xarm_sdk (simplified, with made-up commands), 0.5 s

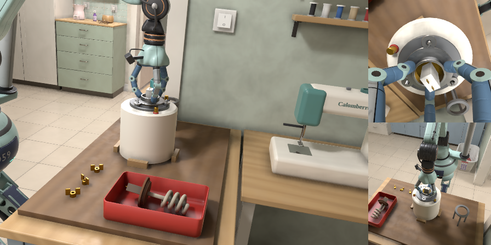R 491 80 210, 0 -1 -100, -53 85 -1, 49, tips 0 -34 146, 29 17 146, -26 15 145. Base. Camera 760 -838 494, -16 92 -36, 97 21 10
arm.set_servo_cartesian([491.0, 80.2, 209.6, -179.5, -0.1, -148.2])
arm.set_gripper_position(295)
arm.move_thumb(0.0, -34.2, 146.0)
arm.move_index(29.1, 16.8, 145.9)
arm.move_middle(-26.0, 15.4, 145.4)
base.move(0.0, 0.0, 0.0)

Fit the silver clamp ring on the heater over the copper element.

arm.set_servo_cartesian([490.9, 80.6, 209.3, -179.6, -0.1, -148.1])
arm.set_gripper_position(400)
arm.move_thumb(0.0, -43.0, 146.3)
arm.move_index(36.3, 20.9, 146.1)
arm.move_middle(-35.9, 20.4, 145.8)
base.move(0.1, -0.1, 0.0)
